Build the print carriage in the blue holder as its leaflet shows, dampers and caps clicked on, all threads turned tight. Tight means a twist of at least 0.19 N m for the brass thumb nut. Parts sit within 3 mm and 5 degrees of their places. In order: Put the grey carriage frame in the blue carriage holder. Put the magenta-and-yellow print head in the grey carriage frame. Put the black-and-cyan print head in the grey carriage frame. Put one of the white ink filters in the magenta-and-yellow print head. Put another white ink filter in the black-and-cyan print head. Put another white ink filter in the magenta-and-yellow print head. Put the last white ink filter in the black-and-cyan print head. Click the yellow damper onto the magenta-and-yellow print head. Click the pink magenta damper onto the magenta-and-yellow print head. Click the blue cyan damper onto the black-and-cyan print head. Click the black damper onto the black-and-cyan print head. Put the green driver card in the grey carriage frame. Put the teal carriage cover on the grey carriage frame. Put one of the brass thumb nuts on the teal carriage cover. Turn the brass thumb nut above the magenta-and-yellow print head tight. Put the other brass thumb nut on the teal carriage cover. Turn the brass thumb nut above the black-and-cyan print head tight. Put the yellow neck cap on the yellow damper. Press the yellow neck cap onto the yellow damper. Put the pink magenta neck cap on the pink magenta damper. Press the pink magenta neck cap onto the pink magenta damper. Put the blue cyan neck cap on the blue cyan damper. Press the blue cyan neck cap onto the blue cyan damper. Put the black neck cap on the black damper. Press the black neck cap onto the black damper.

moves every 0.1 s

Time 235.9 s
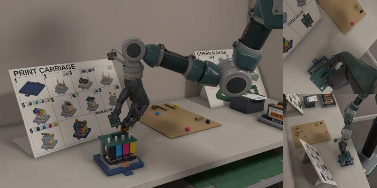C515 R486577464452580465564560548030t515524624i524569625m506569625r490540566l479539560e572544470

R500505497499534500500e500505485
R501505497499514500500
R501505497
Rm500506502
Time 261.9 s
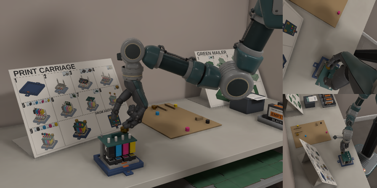C515 R485577465443580480575560527031t515524624i524570625m507570626r490540566l479539560e571545466

hold
hold
R500500497
R500496496500497500500
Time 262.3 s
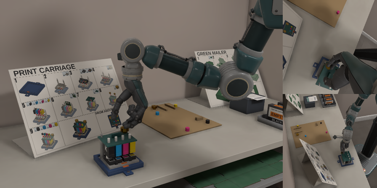C515 R485577465444580480575560527033t515524624i524572626m506572627r490540566l479539560e571545466

R501495496500478500500i501505501
R503495497500456500500m500502500
R504496499499444500500i500497499m500497498e501484541
R503498499499441500500i499495499m500496498e497481540
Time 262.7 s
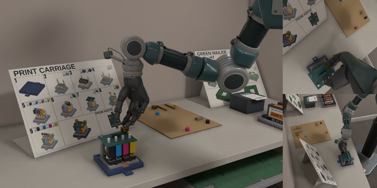C515 R487576463467580450544560566034t515524624i524573626m506573626r490540566l479539560e571541476

R502500498499441500500m500496498
R502499497500441500500
R503499498500441500500i500499500
R503499499500442500500
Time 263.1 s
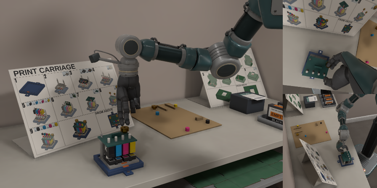C515 R490576462517580442479560577031t515524624i523570626m506570625r490540566l479539560e568533489

R503499500499442500500
R503499501499441500500e486480517
R502499501500441500500
R501500501501445502500
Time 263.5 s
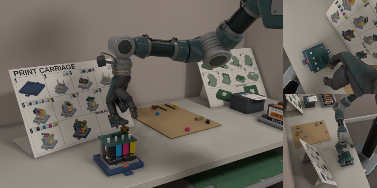C515 R492576464555580474428561534031t515524624i524570626m506570625r490540566l479539560e562525495

R500501500503462512500
R499503500503480523500
R500504500503489529500
R499503500503491530500
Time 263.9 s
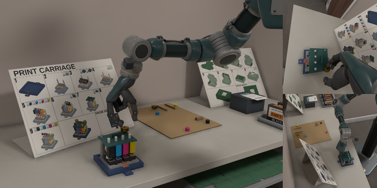C515 R490577465531595494406532511031t515524624i524570626m506570625r490540566l479539560e571525500

R498504500503491530500
R497505499503492528500
R499503499502495518500
hold
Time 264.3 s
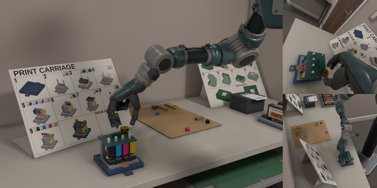C515 R488579466500600500400500502031t515524624i524570626m506570625r490540566l479539560e587526502

hold
hold
hold
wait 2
R502500498
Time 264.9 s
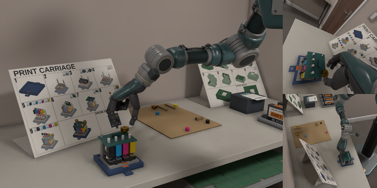C515 R488579466500600500400500502031t515524624i524570626m506570625r490540566l479539560e587526502

hold
R501500499
hold
R500500499
R500502499
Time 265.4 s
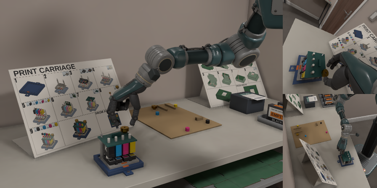C515 R488579466500600500400500502031t515524624i524570626m506570625r490540566l479539560e588526502

R500506498500499500500
R500509498
R500509498
R501507499
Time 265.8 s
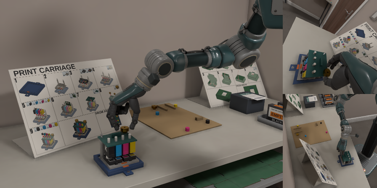C515 R488583466500600499400500502031t515524624i524570626m506570625r490540566l479539560e588527501

R501505499
hold
R500501498
hold
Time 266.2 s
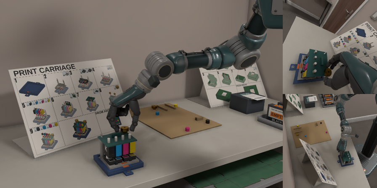C515 R488584466500600499400500501031t515524624i524570626m506570625r490540566l479539560e588528501

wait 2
Rt500505500i500494500m500495500
Rt500510500i500489500m500490500
Rt500505499i500497499m500498500
Rt502517495i499492497m500494497r500500498l500501498
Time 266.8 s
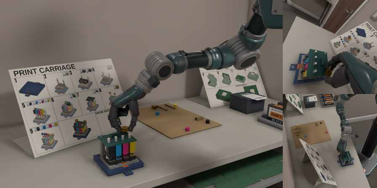C515 R488584466500600499400500502019t515529625i524563626m506564625r490540566l479539560e588528501

Rt503530487i498487494m500489494r500500497l501500497
R500499499t505537482i497482493m499484492
Rr500500497l501500497
Rt504535483i497481493m499483493r500500497
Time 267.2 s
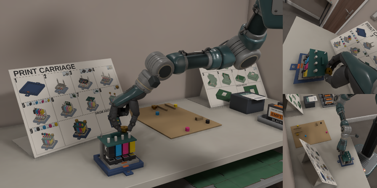C515 R489584466500600499400500502014t516533623i523562624m505563623r490540562l479539557e588528501

R500499499500504501500l500500498
R500499499500512501500r500500497l500500498e501506494
R500499499500518500500t504535482m501486493l500500498
R500499499501520500500
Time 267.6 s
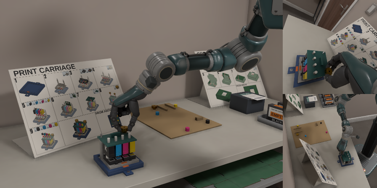C515 R489584466499600499401500516013t514533623i524562625m504561624r490540559l479539554e588530498

R500499499501520500500t505529487i497485494m501489495r500501498l500501498
R501500499500519500500t506528488
R500499499500519500500t508531486i497484494m500486494
R501499499501520499500t509535482i497482492m500483492r500501499l500501499
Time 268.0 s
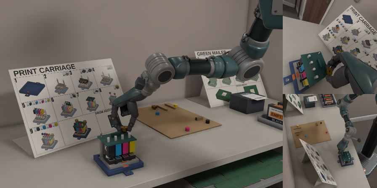C515 R488584466499600499410500543013t511534623i524561624m505563624r490541557l478540552e587536491

R501499499501520500500
R501499499500519500500t510534483r499501499l500501499
R500499499500519500500i496483493r499501499
R500499499501520500500
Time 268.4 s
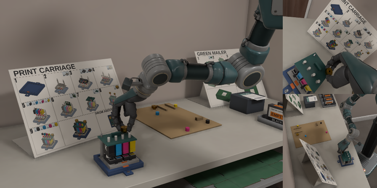C515 R488584466499600499426500567012t510534623i525560624m505563624r490542556l478542551e584541482

R501499498501520500500e488507482
R501499498500520499500t512534483r500501500
R500499499500520499500
R501499499500520500500
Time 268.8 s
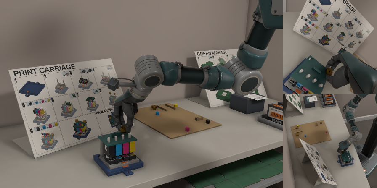C515 R488584466500600499448500586012t510534623i525560624m505563624r490543556l478542551e579544474

R501499499501515500500t513535483i496482493
R501499499501508500500
Rt514535482
R501499500
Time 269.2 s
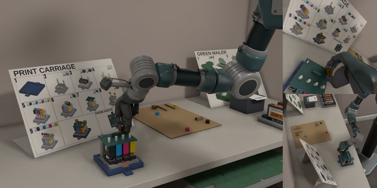C515 R488584465499600500461500592012t510534623i525560624m505563624r490543556l478542551e577545470

hold
Rt508519493i497491496m500491496
Rt499500500i500499500m500499500
Rt500499500i500501500m500501500
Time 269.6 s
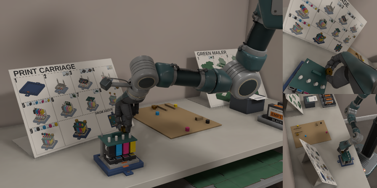C515 R488584466499600500461500592014t510533623i525560624m505563624r490543556l478542551e577545470

Rt501499500i500502500m500502500
Rt501499500i500503500m500502500
Rt501499500i500502500m500503500
Rt502493500i499506500m500506500r500500503l500499503
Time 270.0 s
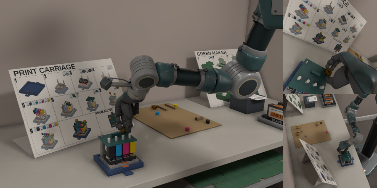C515 R488584466500600500461500592020t510530623i526563625m505566624r490543556l478542551e577545470

Rt504492500i498507500r500499504
Rt504494501m501502501r500497505l501498506
Rt503498501i499502501m501500501r500498505
R500500498500496500500r500500504l500500503
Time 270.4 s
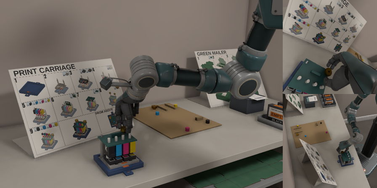C515 R488584466500600500461500592032t514523624i524570625m506570625r490540562l478539556e577545470

R500500499500489500500t501501500r500501503l500500502
R501499499500485500500r500500502l500500502
R501499499500483500500r500500502
R501500499500483500500e509493520
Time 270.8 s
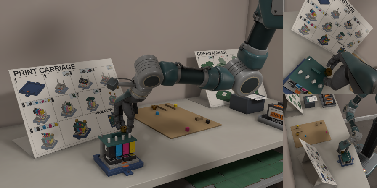C515 R488584466500600500444500583031t515524624i524570626m506570625r490541565l478539559e581544475

R500500499500483500500r500499501
R500499499500483500500r500499501
R501499498500483500500
R501499499500483500500
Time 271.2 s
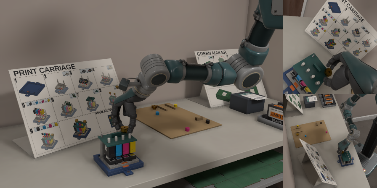C515 R488584466500600500425500566031t515524624i524570626m506570625r490540566l478540559e584541483

R501500499500483500500
R500499499499487500500
R500499499
R500499499500498501500
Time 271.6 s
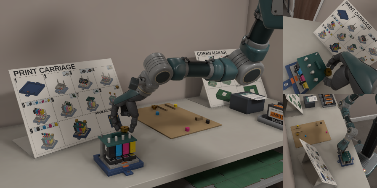C515 R488584466500600499414500552031t515524624i524570626m506570625r490540566l478540559e586538488

hold
R501500498500500500500
R501500499
Rt500502500i500496500m500497500
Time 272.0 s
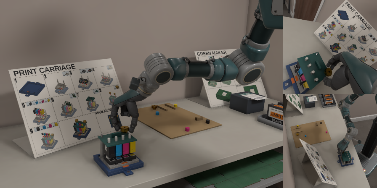C515 R488584466500600499414500551031t515524624i524570626m506570625r490540566l478540559e587538488

Rt500508500i500494500m500492500
Rt500510500i500494500m500495500
Rt500504500i500493500m500495500
Rt500502499i500497499m500498499
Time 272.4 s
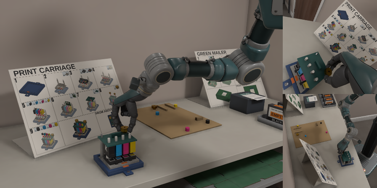C515 R489584466500600499414500551019t515529625i524563626m506564626r490540566l478540559e587538488

Rt502517494i498491496m500491496r500501498l501500499
Rt504532487i497485494m499485493r500500497l501500497
Rt505538481i497481492m499482491
Rr500500497
